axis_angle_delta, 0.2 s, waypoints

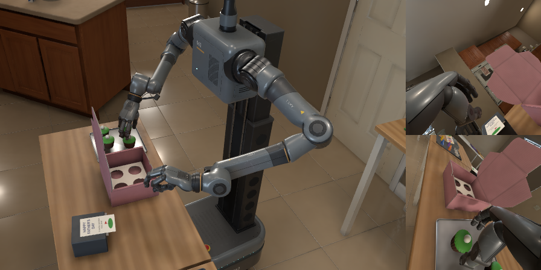R 398 -187 82, 10 -7 -99, 76 65 3, 68, tips 17 4 124, 27 89 125, 6 89 124, -13 40 67. L 500 303 220, 67 -39 -64, -54 34 -77, 21, tips 17 -29 123, 25 -66 124, 6 -65 124, -13 -40 66. Base. Camera 850 1164 1129, -42 -68 -60, -87 49 5

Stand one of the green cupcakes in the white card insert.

right position: 0.2 0.4 -1.0; gripper: 6.9; thumb: 0.0 0.0 0.0; index: 0.0 0.0 0.0; middle: 0.0 0.1 0.0; ring: 0.0 0.0 0.1
left position: -0.1 0.0 -0.1; rotation: 0.66 0.42 -0.63 0.2; gripper: 1.7; thumb: 0.0 -0.5 -0.1; index: 0.0 0.3 0.0; middle: 0.0 0.2 0.0; ring: 0.0 0.0 0.0
